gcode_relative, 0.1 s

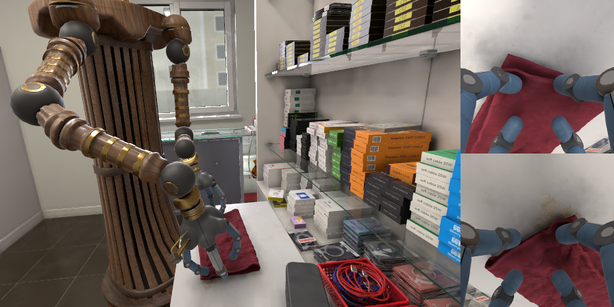R 758 -249 816, 11 32 -94, -83 56 9, 60, tips 0 -40 179, 44 -1 180, 0 40 179, -40 0 179. L 535 -46 803, 36 6 -93, -48 87 -12, 60, tips 0 40 179, 39 1 179, 0 -40 179, -40 0 179. Camera 1159 -672 1273, -61 75 -24, 78 62 -4

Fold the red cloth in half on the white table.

T1 G91 G1 X-5.0 Y-0.2 Z5.7 A0.0 B0.0 C0.0 S60.2
T1 M100 (index) -1.6 0.9 0.1
T2 G91 G1 X0.0 Y0.0 Z0.0 A0.0 B0.0 C0.0 S60.4
